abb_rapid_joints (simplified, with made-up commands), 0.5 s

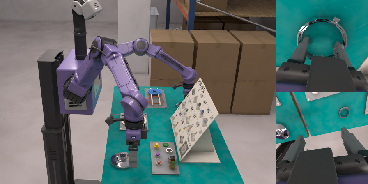R joints 151 12 -60 87 44 -81 -43, 355 -624 243, 0 0 -100, 0 -100 0, 94. L joints 106 15 30 54 -18 -72 36, 647 236 19, 0 0 -100, 0 -100 0, 64. Torso joints 716. Base. Camera 394 -1590 937, -3 91 -42, 100 4 2
T_ROB_R: MoveAbsJ [151.1,12.3,-59.9,87.4,43.7,-81.2,-43.3], v10, fine, tool0;
T_ROB_R: g_MoveTo 94.0;
T_ROB_L: MoveAbsJ [106.4,14.6,30.4,53.9,-18.4,-72.3,36.4], v10, fine, tool0;
T_ROB_L: g_MoveTo 64.0;
Set_torso [716.1];
Set_base [0.0,0.0,0.0];

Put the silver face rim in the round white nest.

T_ROB_L: MoveAbsJ [106.1,14.4,30.4,53.6,-18.4,-72.2,36.3], v10, fine, tool0;
T_ROB_L: g_MoveTo 93.0;
